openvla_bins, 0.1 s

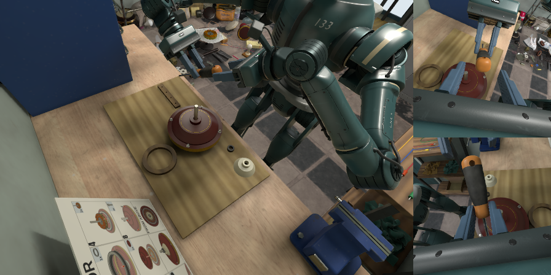R -23 -195 637, 55 79 26, -64 60 -48, 24. L 50 -175 563, -67 -13 73, 64 -60 48, 58. Base. Camera 667, 8 -57 -82

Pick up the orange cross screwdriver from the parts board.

128 128 128 128 128 128 30 123 127 134 128 128 128 134 128 128 128
